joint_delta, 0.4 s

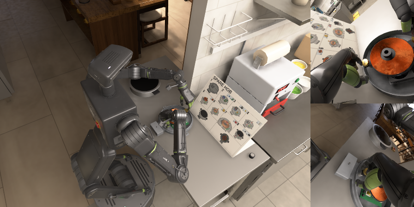R joints 27 35 -40 126 67 -83 -28, 318 -62 57, 1 0 -100, 1 100 0, 21, tips 15 21 124, 15 71 125, 6 43 75, -10 40 66, -22 39 60. L joints 57 18 -59 81 74 -69 -31, 508 -17 61, 1 0 -100, -18 98 0, 23, tips 15 -21 124, 14 -74 125, 7 -44 74, -10 -41 66, -21 -39 59. Torso joints 458. Base. Camera -174 -710 1205, 35 54 -76, 85 -52 2

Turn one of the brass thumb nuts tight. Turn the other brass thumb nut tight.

R529481498449514496478501t500499500i500502501m500500500r500500499l500500500 L483514494557488497538499t500500500i502504500m500500500r500500500l500500500 B500500500
